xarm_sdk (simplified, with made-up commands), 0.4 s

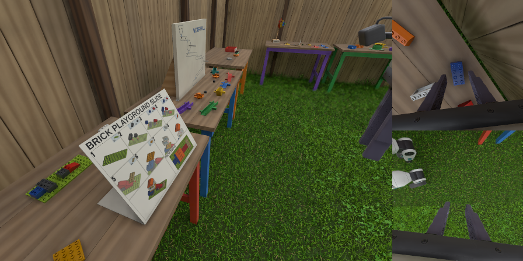R 480 -305 323, 0 0 -100, 91 -41 0, 38. L 253 751 49, 0 0 -100, 65 76 0, 54. Base. Camera 158 9 552, 83 9 -56, 11 -99 0
right.set_servo_cartesian([480.5, -304.6, 323.0, -179.8, 0.1, 66.0])
right.set_gripper_position(256)
left.set_servo_cartesian([252.6, 751.3, 49.4, 179.9, -0.1, 139.2])
left.set_gripper_position(362)
base.move(0.0, 0.0, 0.0)

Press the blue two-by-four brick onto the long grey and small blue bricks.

right.set_servo_cartesian([480.4, -304.6, 323.0, -179.8, 0.1, 66.0])
left.set_servo_cartesian([253.4, 752.1, 31.9, 179.9, -0.1, 138.8])
base.move(-0.1, 0.0, 0.0)
